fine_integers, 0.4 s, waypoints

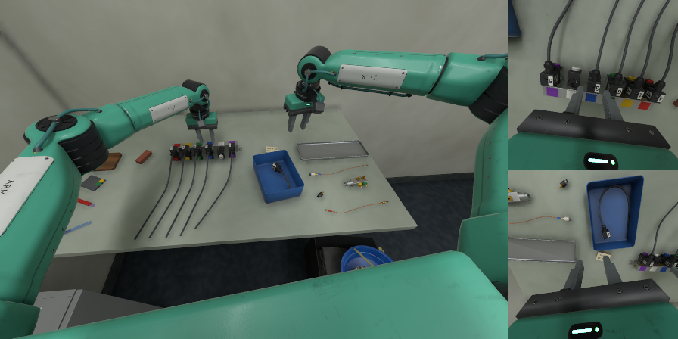R 639 -252 1085, 9 2 -100, -15 99 1, 38. L 765 79 965, 0 0 -100, 9 100 0, 37. Camera 134 -15 1485, 64 -11 -76, -17 -99 0
63879,-25205,108465,-2364,30418,221,3841,76527,7926,96540,1493,31370,-5,3746

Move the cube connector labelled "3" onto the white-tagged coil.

63917,-25229,108436,-2387,30376,234,3841,76642,8124,92723,1357,31449,23,3746
